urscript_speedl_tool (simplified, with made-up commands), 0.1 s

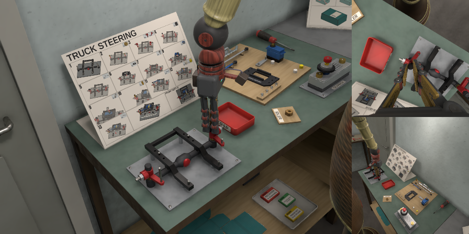R 56 654 809, 0 100 0, -35 0 -94, 15. Base. Camera 1621, -4 61 79, 100 7 0

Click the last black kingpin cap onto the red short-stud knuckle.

speedl(in_tool([0.000, 0.000, 0.005, 0.00, 0.00, 0.00]), a=5)
rq_move(196)
set_base([0.000, 0.000, 0.00])
